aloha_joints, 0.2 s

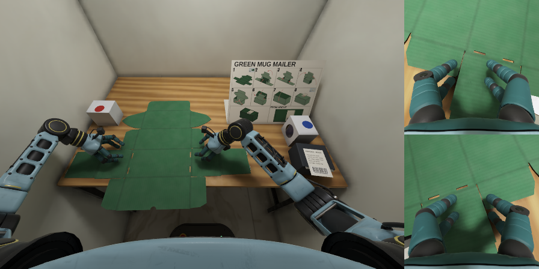R joints 22 20 -39 97 53 -74 57, 453 -1 808, 10 58 -81, 96 -28 -9, 50, tips 19 -33 131, 19 33 131, -19 40 131, -19 -33 131. L joints 10 53 -9 78 91 -85 8, 445 372 808, 8 -59 -80, -96 -25 9, 49, tips 19 33 131, 19 -33 131, -19 -40 131, -19 33 131. Torso joints 696. Base. Head 0 54. Camera 124 1 1386, 58 0 -81, 0 -100 0
[0.178, 0.931, -0.153, 1.355, 1.583, -1.481, 0.145, 0.44, 0.019, 0.033, 0.131, 0.019, -0.033, 0.131, -0.019, -0.040, 0.131, -0.019, 0.033, 0.131, 0.384, 0.349, -0.674, 1.700, 0.929, -1.296, 0.991, 0.45, 0.019, -0.033, 0.131, 0.019, 0.033, 0.131, -0.019, 0.040, 0.131, -0.019, -0.033, 0.131, 0.696, 0.000, 0.000, 0.000, -0.001, 0.948]

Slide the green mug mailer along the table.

[0.044, 0.964, -0.117, 1.483, 1.626, -1.471, 0.156, 0.45, 0.019, 0.033, 0.131, 0.019, -0.033, 0.131, -0.019, -0.031, 0.132, -0.019, 0.033, 0.131, 0.303, 0.438, -0.649, 1.803, 0.999, -1.319, 0.943, 0.45, 0.019, -0.033, 0.132, 0.019, 0.033, 0.131, -0.019, 0.030, 0.132, -0.019, -0.033, 0.131, 0.694, 0.000, 0.000, 0.000, 0.002, 0.947]
